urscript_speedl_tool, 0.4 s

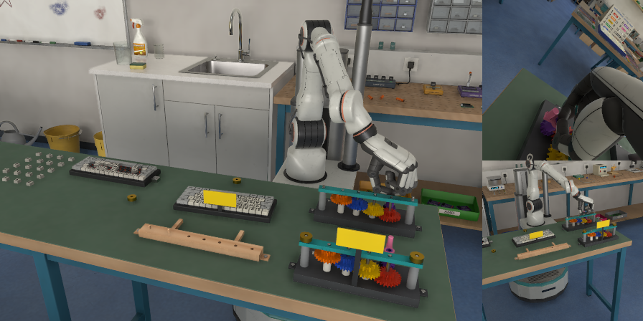R 419 588 1038, 4 100 -6, 93 -6 -37, 0, tips 24 56 154, 27 73 156, 9 62 97, -14 58 86, -30 57 78. Base. Camera 1513, 0 41 91, 100 0 0

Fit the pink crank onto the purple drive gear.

speedl(in_tool([0.005, -0.005, 0.039, 0.01, 0.00, 0.00]), a=5)
rq_move(255)
set_thumb([0.002, 0.027, -0.012])
set_index([0.004, -0.024, -0.014])
set_middle([0.000, 0.001, -0.012])
set_ring([0.002, 0.001, -0.011])
set_little([0.000, 0.002, -0.009])
set_base([0.000, 0.000, 0.000])
